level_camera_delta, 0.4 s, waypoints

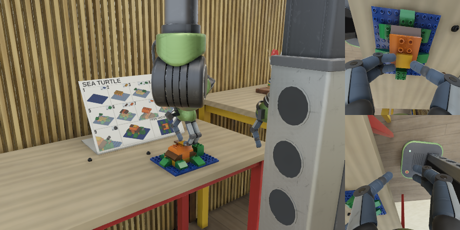R 308 361 888, 0 100 -1, 56 -1 -83, 42, tips 0 -30 145, 12 30 147, -12 29 146. L 38 369 944, -2 100 0, -58 -1 81, 27, tips 0 23 127, 12 -20 130, -12 -21 130. Base. Camera 438, 0 27 96, 100 1 0

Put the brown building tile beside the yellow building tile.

R500500499500500500501t500500500i500500500m500500500 L496482552500500499515t500507501i500491500m500492500 B500500500
